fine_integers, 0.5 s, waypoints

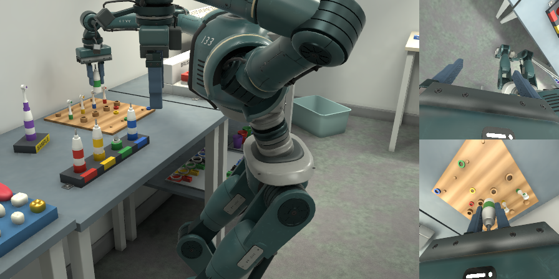R 478 -416 937, 0 -1 -100, 86 52 -1, 26. L 233 345 1138, 0 0 -100, 0 -100 0, 110. Base. Camera 199 1117 1381, -7 -91 -40, -100 8 1
47807,-41630,93727,15441,27305,-159,2591,23324,34516,113800,-31415,-2,6,11000,0,0,0

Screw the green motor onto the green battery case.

43941,-28960,93539,1157,31382,-71,2171,23336,34524,113793,-31417,-1,-1,11000,-12,-7,0
